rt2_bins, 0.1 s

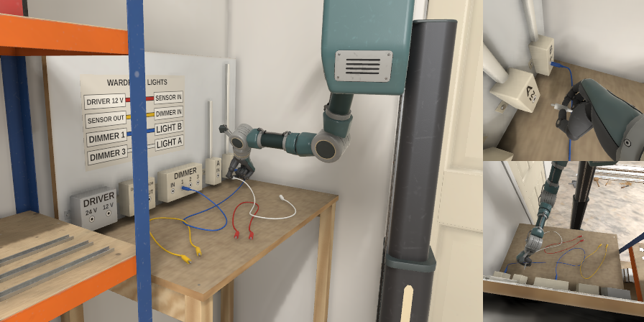R 486 -495 43, 46 1 -89, -32 -93 -18, 1, tips 18 35 106, 19 56 108, 7 45 63, -10 43 56, -22 42 51. Base. Camera 19 924 442, 28 -94 -21, -96 -29 2

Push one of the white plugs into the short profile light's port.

0 128 128 128 128 128 128 255 127 125 129 128 130 129 128 128 128 128 128 128 128 128 128 128 128 128
